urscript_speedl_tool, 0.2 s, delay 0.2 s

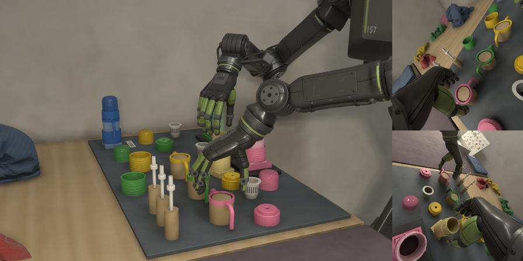R 66 326 1157, -1 100 1, -48 0 -88, 68, tips 15 5 124, 21 88 126, 4 89 125, -12 89 122, -28 91 109. L 52 382 892, 0 100 1, 99 0 -16, 68, tips 15 -6 125, 21 -89 125, 4 -88 125, -12 -89 122, -28 -91 108. Base. Camera 470, 0 28 96, 100 1 0

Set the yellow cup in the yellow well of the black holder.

speedl(in_tool([-0.003, 0.003, 0.037, 0.00, 0.00, 0.00]), a=5) # right
rq_move(98) # right
set_thumb([0.000, 0.028, 0.000]) # right
set_index([0.000, -0.023, 0.000]) # right
set_middle([0.000, -0.028, 0.000]) # right
set_ring([0.000, -0.021, 0.000]) # right
set_little([-0.001, -0.029, 0.007]) # right
speedl(in_tool([0.000, 0.000, 0.000, 0.00, 0.00, 0.00]), a=5) # left
rq_move(75) # left
set_thumb([0.000, 0.000, 0.000]) # left
set_index([0.000, 0.000, 0.000]) # left
set_middle([0.000, 0.000, 0.000]) # left
set_ring([0.000, 0.000, 0.000]) # left
set_little([0.000, 0.000, 0.000]) # left
set_base([0.000, 0.000, 0.00])
